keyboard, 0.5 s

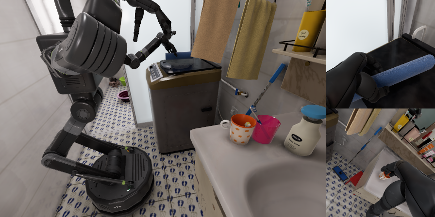R -46 54 591, 0 100 0, 99 0 16, 96, tips 15 -12 123, 21 106 124, 4 106 125, -13 107 122, -28 104 102. L 99 293 1409, 50 87 -5, -11 0 -99, 33, tips 14 -21 124, 21 -68 125, 5 -69 125, -13 -68 121, -28 -67 109. Camera 1251, -4 52 85, 100 8 0

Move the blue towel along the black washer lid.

L> a10 f20 s20 q13 x15
